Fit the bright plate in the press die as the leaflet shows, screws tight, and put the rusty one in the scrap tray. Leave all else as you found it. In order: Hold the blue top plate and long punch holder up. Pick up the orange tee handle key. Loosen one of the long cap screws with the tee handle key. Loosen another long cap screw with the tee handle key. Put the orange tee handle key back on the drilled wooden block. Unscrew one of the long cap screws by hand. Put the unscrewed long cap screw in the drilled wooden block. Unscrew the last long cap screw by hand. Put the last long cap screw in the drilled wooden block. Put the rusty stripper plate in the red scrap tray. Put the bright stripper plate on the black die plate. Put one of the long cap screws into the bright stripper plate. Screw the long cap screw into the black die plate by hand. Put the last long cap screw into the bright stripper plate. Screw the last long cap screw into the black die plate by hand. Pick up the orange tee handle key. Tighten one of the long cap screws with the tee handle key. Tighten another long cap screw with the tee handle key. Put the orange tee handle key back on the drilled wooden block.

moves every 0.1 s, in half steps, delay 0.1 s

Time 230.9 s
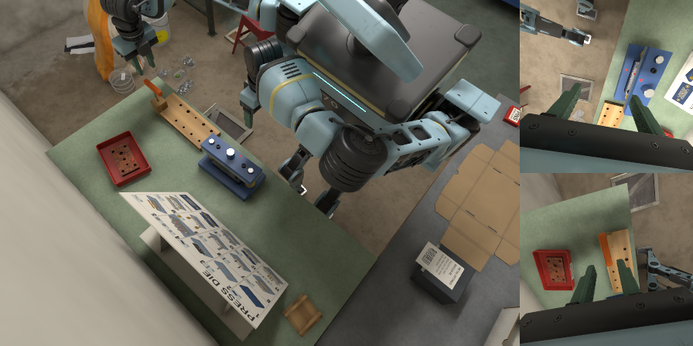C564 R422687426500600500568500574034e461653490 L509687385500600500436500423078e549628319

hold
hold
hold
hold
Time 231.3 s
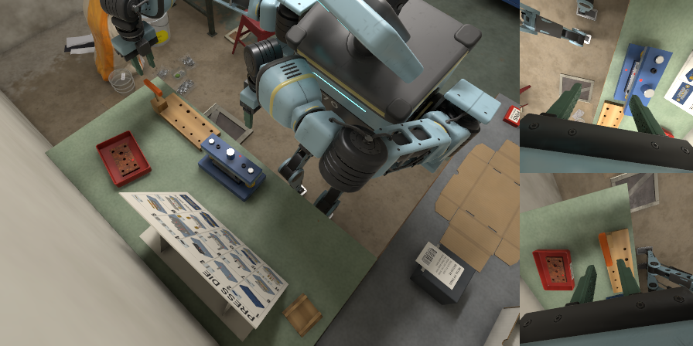C564 R422687426500600500568500574034e461653490 L509687385500600500436500423078e549628319

done
